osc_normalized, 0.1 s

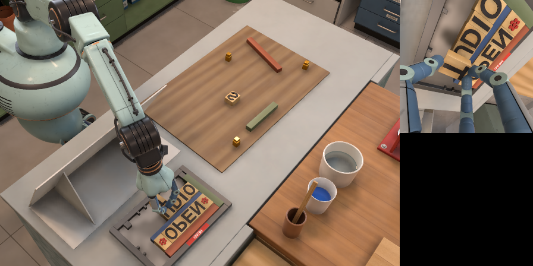R -245 -694 81, -1 -21 -98, -7 -98 21, 30, tips 0 -47 147, 8 6 148, -9 6 147. Base. Camera -647 -1108 1116, 49 37 -79, 61 -80 1

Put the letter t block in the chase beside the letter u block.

[-0.045, -0.008, -0.047, 0.000, 0.000, 0.000, 0.79, 0.000, 0.000, 0.000, 0.000, 0.000, 0.000, 0.000, 0.000, 0.000, 0.000, 0.000, 0.000]
